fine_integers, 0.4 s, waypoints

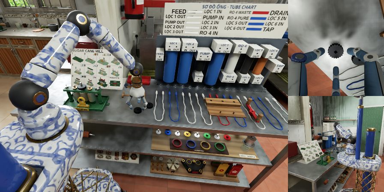R 387 -332 48, 0 -1 -100, 48 -88 1, 66, tips 0 -41 146, 35 21 147, -35 20 146. Base. Camera -315 -447 649, 80 9 -59, 11 -99 0
38721,-33198,4802,30306,7818,-104,6588,0,-4131,14623,3530,2072,14650,-3523,2014,14649,0,0,0

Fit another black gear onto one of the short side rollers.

38764,-32934,1702,30426,7746,-56,6627,0,-4148,14626,3549,2088,14653,-3548,2022,14651,1,11,0
